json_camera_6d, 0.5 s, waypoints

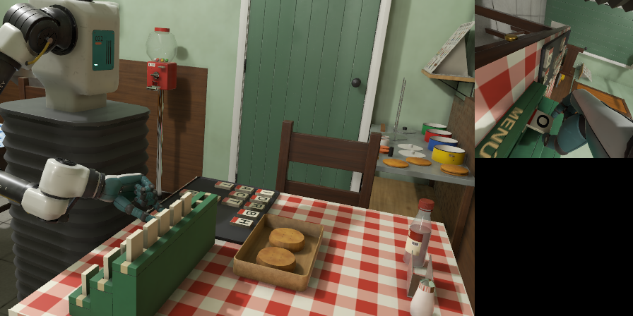R -185 129 952, 84 52 -14, 30 -24 93, 20, tips 16 22 125, 15 68 126, 7 45 63, -10 43 56, -22 42 51. Base. Camera 498, 7 -95 -29
{"arm": {"position": [-0.185, 0.129, 0.952], "rotation": [-0.452, 0.819, 0.353, 0.297, -0.235, 0.925], "gripper": 0.020, "thumb": [0.016, 0.022, 0.125], "index": [0.015, 0.068, 0.126], "middle": [0.007, 0.045, 0.063], "ring": [-0.010, 0.043, 0.056], "little": [-0.022, 0.042, 0.051]}, "base": [0.000, 0.000, 0.000]}

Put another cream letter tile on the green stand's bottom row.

{"arm": {"position": [-0.190, 0.134, 0.954], "rotation": [-0.397, 0.850, 0.347, 0.307, -0.233, 0.923], "gripper": 0.005, "thumb": [0.017, 0.032, 0.123], "index": [0.016, 0.059, 0.124], "middle": [0.006, 0.045, 0.064], "ring": [-0.010, 0.043, 0.056], "little": [-0.022, 0.042, 0.051]}, "base": [0.000, 0.000, 0.000]}
